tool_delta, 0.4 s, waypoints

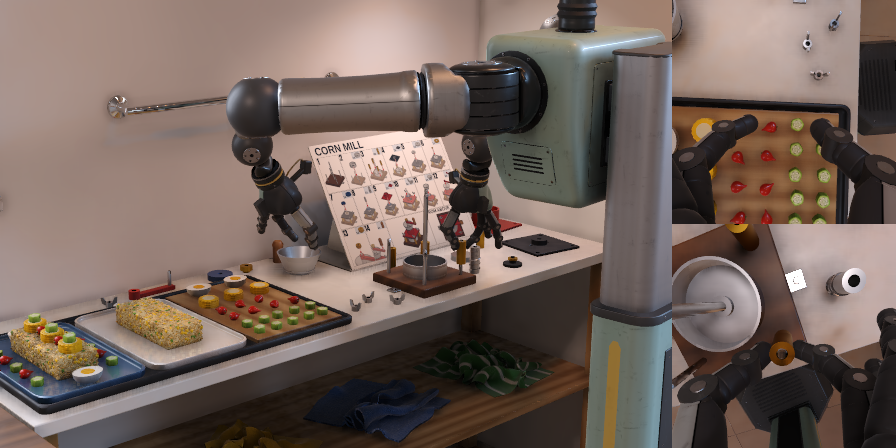R 271 655 2291, -10 97 24, 90 -1 43, 13, tips 0 -17 144, 23 80 145, 0 13 146, -23 78 145. L -69 593 2104, 38 86 34, 63 3 -77, 43, tips 0 32 145, 23 -102 129, 0 -30 146, -23 -103 129. Base. Camera 748, 0 26 97, 100 0 0

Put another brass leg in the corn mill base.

R493500525500500500487t500512496i500500500m500482492r500500500 L500500500500500500501t500500500i500500500m500500500r500500500
